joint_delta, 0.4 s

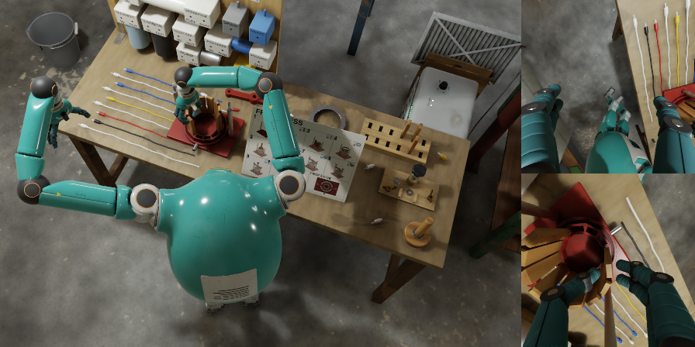R joints 130 28 -98 80 -57 75 132, 455 71 161, -3 3 -100, -48 88 4, 22, tips 0 -20 145, 12 19 147, -12 19 147. L joints 110 108 -66 98 -68 114 -30, 361 469 315, 1 0 -100, 64 -77 1, 126, tips 0 75 145, 12 -74 147, -12 -74 147. Torso joints 456. Base. Camera -593 0 1771, 43 -9 -90, -15 -99 3

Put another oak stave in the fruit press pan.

R511620487562504520516501t500500500i500501500m500500500
